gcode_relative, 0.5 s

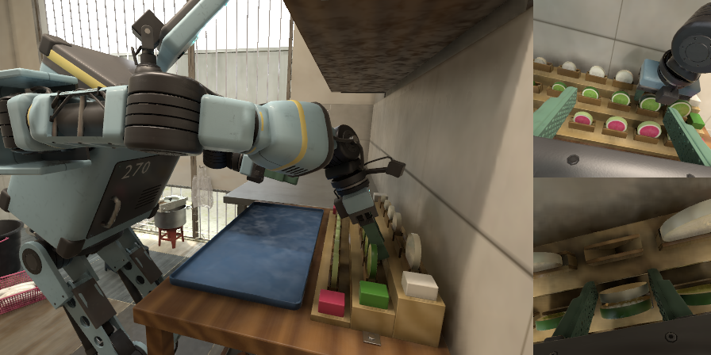R 703 -99 77, 47 0 -88, -1 -100 -1, 59. L 520 -8 184, 98 0 -21, 0 -100 0, 100. Base. Camera 619 -645 310, -25 94 -21, 96 27 3

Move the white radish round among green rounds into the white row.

T1 G91 G1 X0.1 Y0.0 Z0.8 A0.0 B0.0 C0.0 S49.6
